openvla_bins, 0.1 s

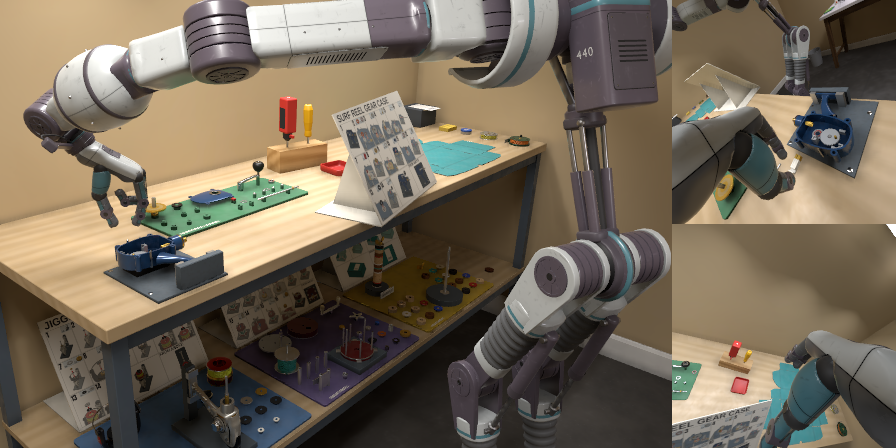R 165 -631 1653, -3 93 37, -43 -35 83, 119, tips 21 -14 152, 30 130 154, 6 130 155. L -452 -12 1349, -2 93 36, -96 7 -26, 12, tips 22 -36 153, 23 -82 155, 9 -54 93. Base. Camera 584, 3 -93 -37

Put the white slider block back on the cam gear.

128 128 128 128 128 128 255 128 128 128 128 128 128 128 128 128 130 128 129 128 118 124 25 128 128 128 128 128 128 128 128 128 128 128 128
